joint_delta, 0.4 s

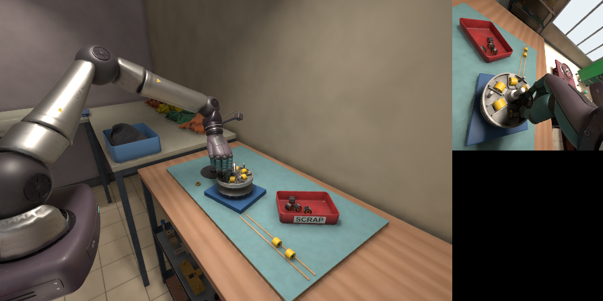R joints -59 60 -47 75 8 75 115, 535 184 109, 0 0 -100, -9 -100 0, 12, tips 15 28 124, 15 66 126, 6 43 74, -10 41 66, -22 39 59. Torso joints 644. Base. Camera 273 -457 502, 35 84 -41, 92 -40 -3

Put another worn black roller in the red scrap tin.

R500500500500500499500493t500504500i501493500m500500500r500500500l500500500 B500500500
